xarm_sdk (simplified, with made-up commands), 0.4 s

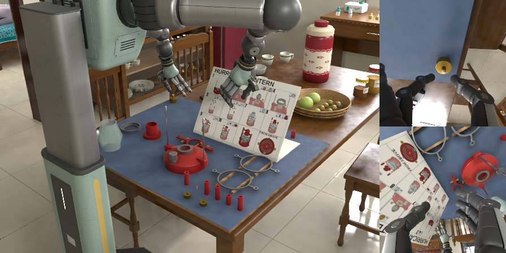R 425 -273 269, 13 35 -93, -94 35 0, 49, tips 0 -34 145, 23 32 147, 0 33 146, -23 33 147. L 688 305 80, 19 0 -98, 0 100 0, 29, tips 0 24 145, 23 -103 129, 0 -23 147, -23 -101 131. Base. Camera -757 -1099 863, 67 60 -44, 66 -75 -3
right.set_servo_cartesian([425.3, -272.7, 268.5, 179.8, 21.8, -110.8])
right.set_gripper_position(331)
right.move_thumb(0.0, -33.9, 144.6)
right.move_index(23.0, 32.5, 146.5)
right.move_middle(0.0, 32.9, 146.5)
right.move_ring(-23.0, 33.2, 146.7)
left.set_servo_cartesian([688.1, 304.5, 79.7, -179.9, 11.0, -179.9])
left.set_gripper_position(198)
left.move_thumb(0.0, 24.4, 144.9)
left.move_index(23.0, -102.5, 129.1)
left.move_middle(0.0, -22.7, 146.6)
left.move_ring(-23.0, -100.7, 131.0)
base.move(0.0, 0.0, 0.0)

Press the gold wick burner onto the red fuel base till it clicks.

right.set_servo_cartesian([425.6, -273.0, 268.3, 179.7, 21.8, -110.8])
right.set_gripper_position(333)
right.move_thumb(0.0, -35.1, 144.3)
right.move_index(23.0, 32.7, 146.4)
right.move_middle(0.0, 33.6, 146.2)
right.move_ring(-23.0, 32.6, 146.5)
left.set_servo_cartesian([689.1, 304.5, 52.9, -179.9, 11.1, -179.9])
left.set_gripper_position(199)
left.move_thumb(0.0, 24.2, 145.1)
left.move_index(23.0, -103.1, 129.1)
left.move_middle(0.0, -22.8, 146.9)
left.move_ring(-23.0, -103.2, 128.5)
base.move(0.1, 0.1, 0.0)
